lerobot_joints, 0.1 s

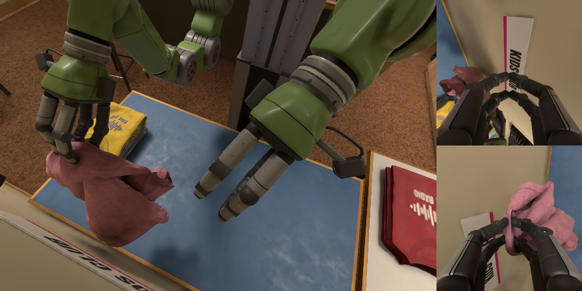R joints -1 32 63 58 125 140 -53, 682 -189 1287, 69 0 -72, -72 0 -69, 0, tips 18 -6 148, 18 10 147, -18 6 147, -18 -11 148. L joints -5 41 62 55 147 133 -41, 681 73 1367, 72 -34 -60, 64 0 77, 0, tips 19 6 145, 18 -7 146, -18 -6 146, -18 7 146. Torso joints 723. Base. Camera 763 94 1615, -51 -17 -85, -40 91 6
{"right_j1.pos": -1.4, "right_j2.pos": 31.7, "right_j3.pos": 62.8, "right_j4.pos": 58.4, "right_j5.pos": 124.7, "right_j6.pos": 140.2, "right_j7.pos": -53.3, "right_grip.pos": 0, "right_thumb_x.pos": 18.1, "right_thumb_y.pos": -6.3, "right_thumb_z.pos": 147.8, "right_index_x.pos": 18.4, "right_index_y.pos": 9.7, "right_index_z.pos": 147.3, "right_middle_x.pos": -18.4, "right_middle_y.pos": 5.7, "right_middle_z.pos": 147.3, "right_ring_x.pos": -18.4, "right_ring_y.pos": -10.8, "right_ring_z.pos": 147.6, "left_j1.pos": -5.2, "left_j2.pos": 40.6, "left_j3.pos": 61.6, "left_j4.pos": 55.1, "left_j5.pos": 147.4, "left_j6.pos": 133.5, "left_j7.pos": -41.3, "left_grip.pos": 0, "left_thumb_x.pos": 18.9, "left_thumb_y.pos": 6.2, "left_thumb_z.pos": 145.3, "left_index_x.pos": 18.4, "left_index_y.pos": -6.7, "left_index_z.pos": 146.2, "left_middle_x.pos": -18.4, "left_middle_y.pos": -6.3, "left_middle_z.pos": 145.6, "left_ring_x.pos": -18.4, "left_ring_y.pos": 6.7, "left_ring_z.pos": 145.6, "t1.pos": 723.5, "forward.pos": 0.0, "left.pos": 0.0, "turn_left.pos": 0.0}

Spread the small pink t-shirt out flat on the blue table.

{"right_j1.pos": -1.4, "right_j2.pos": 31.7, "right_j3.pos": 62.9, "right_j4.pos": 58.4, "right_j5.pos": 124.7, "right_j6.pos": 140.3, "right_j7.pos": -53.3, "right_grip.pos": 0, "right_thumb_x.pos": 18.3, "right_thumb_y.pos": 24.0, "right_thumb_z.pos": 128.7, "right_index_x.pos": 18.4, "right_index_y.pos": -31.6, "right_index_z.pos": 119.7, "right_middle_x.pos": -18.4, "right_middle_y.pos": -33.8, "right_middle_z.pos": 118.9, "right_ring_x.pos": -18.4, "right_ring_y.pos": 28.3, "right_ring_z.pos": 120.8, "left_j1.pos": -5.7, "left_j2.pos": 35.6, "left_j3.pos": 63.3, "left_j4.pos": 59.4, "left_j5.pos": 146.9, "left_j6.pos": 134.8, "left_j7.pos": -37.0, "left_grip.pos": 1, "left_thumb_x.pos": 18.9, "left_thumb_y.pos": 10.8, "left_thumb_z.pos": 145.8, "left_index_x.pos": 18.4, "left_index_y.pos": -10.7, "left_index_z.pos": 146.7, "left_middle_x.pos": -18.4, "left_middle_y.pos": -10.3, "left_middle_z.pos": 146.1, "left_ring_x.pos": -18.4, "left_ring_y.pos": 10.2, "left_ring_z.pos": 145.6, "t1.pos": 723.4, "forward.pos": -0.1, "left.pos": 0.0, "turn_left.pos": 0.0}
